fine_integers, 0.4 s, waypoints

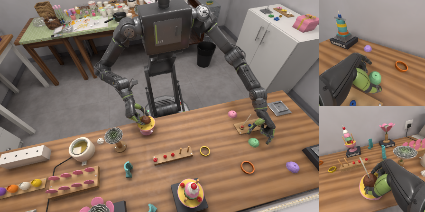R 484 -242 112, 35 61 -71, 87 -50 1, 29, tips 15 16 124, 15 75 125, 6 45 62, -10 43 56, -22 42 51. L 714 308 49, 42 -54 -73, -79 -61 -1, 53, tips 15 -1 125, 16 -93 126, 6 -44 74, -10 -40 66, -21 -39 60. Base. Camera 968 -242 820, -61 11 -79, 24 97 -6
48367,-24243,11172,-22505,-13100,-9281,2851,1496,1631,12423,1484,7477,12535,600,4488,6233,-1009,4299,5633,-2190,4181,5081,71440,30772,4854,23844,-11795,9398,5258,1534,-57,12465,1556,-9280,12570,584,-4351,7442,-971,-4026,6618,-2129,-3918,5965,0,0,0

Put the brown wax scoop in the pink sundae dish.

48256,-24219,9024,-22517,-13087,-9287,1309,1647,3140,12151,1653,5973,12245,600,4491,6225,-1040,4239,5617,-2124,4097,5138,71446,30767,4849,23831,-11783,9406,5228,1530,-48,12461,1560,-9297,12569,585,-4348,7378,-978,-4062,6552,-2098,-3909,5897,2,7,0
